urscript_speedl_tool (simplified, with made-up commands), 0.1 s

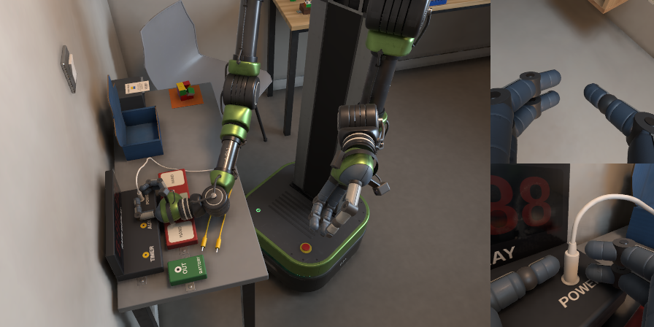R -327 931 748, -88 4 48, 47 -15 87, 22, tips 0 -20 129, 12 19 131, -12 19 131. L 132 616 416, -47 49 -74, 28 -71 -64, 23, tips 0 20 145, 12 -19 147, -12 -19 147. Base. Camera 979, -1 73 68, 100 2 0

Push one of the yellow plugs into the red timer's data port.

right: speedl(in_tool([0.053, 0.008, -0.122, -0.02, -0.11, 0.13]), a=5)
right: rq_move(211)
right: set_thumb([0.000, 0.000, 0.000])
right: set_index([0.000, 0.000, 0.000])
right: set_middle([0.000, 0.000, 0.000])
left: speedl(in_tool([-0.003, -0.001, -0.003, 0.00, 0.00, 0.00]), a=5)
left: rq_move(209)
left: set_thumb([0.000, 0.000, 0.000])
left: set_index([0.000, 0.000, 0.000])
left: set_middle([0.000, 0.000, 0.000])
set_base([0.000, 0.000, 0.00])
